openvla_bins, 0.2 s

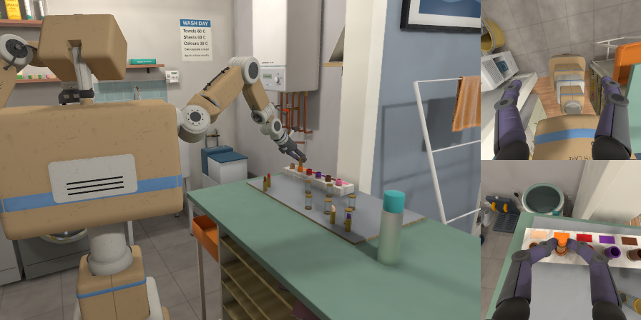R 262 -2 1462, 60 55 58, 57 21 -79, 9, tips 0 -12 145, 0 14 146. L -605 -114 1245, 2 96 27, 93 -12 34, 126, tips 0 75 146, 0 -74 147. Base. Camera 501, -2 -96 -27

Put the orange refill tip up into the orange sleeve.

128 131 129 128 128 128 0 128 128 128 128 128 128 128 128 128 128 128 128 255 128 128 128 128 128 128 128 128 128
